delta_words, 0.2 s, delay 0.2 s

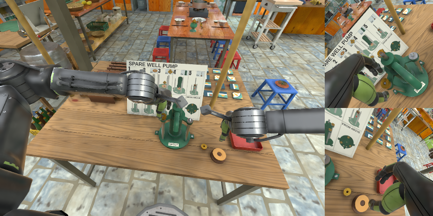R 236 458 290, 0 100 -1, 47 1 88, 46, tips 15 16 124, 23 77 126, 6 77 125, -10 40 66, -21 39 60. L 4 410 354, 0 100 1, -40 1 -92, 46, tips 15 -16 125, 24 -77 126, 6 -77 125, -10 -40 66, -21 -39 60. Base. Camera 629, 0 74 67, 100 0 0

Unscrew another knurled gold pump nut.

R right 0 open 1t500500500i500500500m500500500r500500499l499500499 L left 1 down 9 away 1 tipaway 0 close 11t500493500i500506500m500505500r500500500l500500500 B500500500
